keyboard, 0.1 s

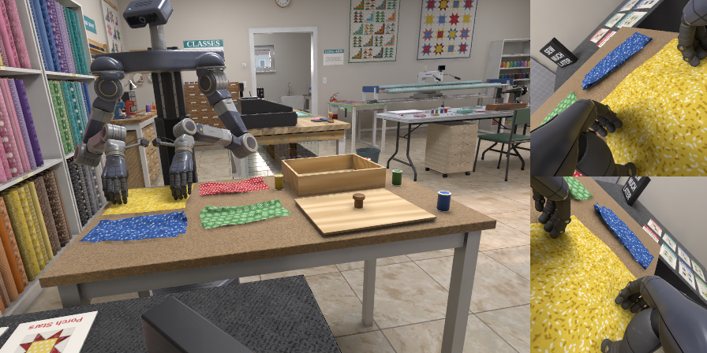R -505 344 1019, 0 100 -1, 29 -1 -96, 55, tips 15 12 124, 21 82 125, 4 82 125, -13 83 122, -28 85 109. L -317 345 1038, 0 100 -2, -2 2 100, 55, tips 15 -12 124, 21 -82 126, 4 -82 126, -13 -83 122, -28 -85 110. Base. Camera 360, -1 28 96, 100 5 0

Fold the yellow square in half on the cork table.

R> s1 ring 0 -3 0 little 0 -3 0 L> s1 ring 0 3 0 little 0 3 0
